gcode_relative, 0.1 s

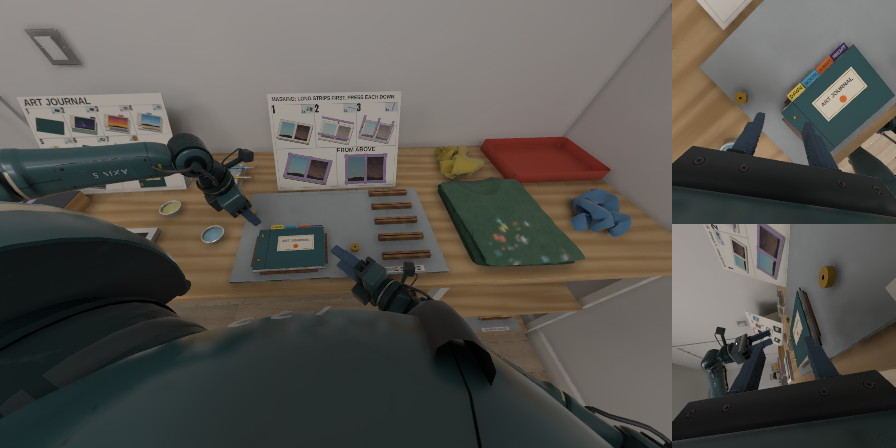R 362 124 79, 39 91 -15, 8 -19 -98, 55. L 385 385 106, 26 -10 -96, -50 -86 -5, 52. Base. Head 22 50. Camera 101 29 536, 60 24 -77, 38 -93 0

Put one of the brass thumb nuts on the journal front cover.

T1 G91 G1 X-4.5 Y-17.8 Z9.8 A0.1 B-0.4 C-0.1 S54.6
T2 G91 G1 X6.7 Y8.5 Z-1.9 A1.0 B1.8 C-3.4 S37.5
